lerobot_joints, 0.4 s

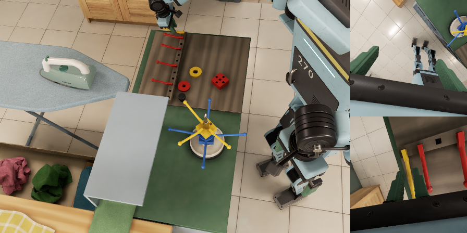R joints 99 66 -119 55 102 -83 24, 375 -649 74, -29 -2 -96, 57 80 -19, 18. L joints -12 145 39 83 140 -99 26, 401 313 519, 0 0 -100, 0 -100 0, 110. Torso joints 515. Base. Camera 698 519 1323, -10 -49 -87, -93 37 -10
{"right_j1.pos": 98.7, "right_j2.pos": 66.2, "right_j3.pos": -118.8, "right_j4.pos": 55.3, "right_j5.pos": 101.9, "right_j6.pos": -83.4, "right_j7.pos": 23.6, "right_grip.pos": 17, "left_j1.pos": -11.8, "left_j2.pos": 144.7, "left_j3.pos": 38.7, "left_j4.pos": 83.3, "left_j5.pos": 139.8, "left_j6.pos": -99.4, "left_j7.pos": 26.5, "left_grip.pos": 100, "t1.pos": 514.9, "forward.pos": 0.0, "left.pos": 0.0, "turn_left.pos": 0.0}

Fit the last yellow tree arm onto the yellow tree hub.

{"right_j1.pos": 94.5, "right_j2.pos": 65.9, "right_j3.pos": -118.5, "right_j4.pos": 54.8, "right_j5.pos": 102.3, "right_j6.pos": -79.9, "right_j7.pos": 23.2, "right_grip.pos": 17, "left_j1.pos": -11.8, "left_j2.pos": 144.7, "left_j3.pos": 38.7, "left_j4.pos": 83.4, "left_j5.pos": 139.8, "left_j6.pos": -99.4, "left_j7.pos": 26.5, "left_grip.pos": 100, "t1.pos": 514.9, "forward.pos": 0.0, "left.pos": 0.1, "turn_left.pos": 0.0}
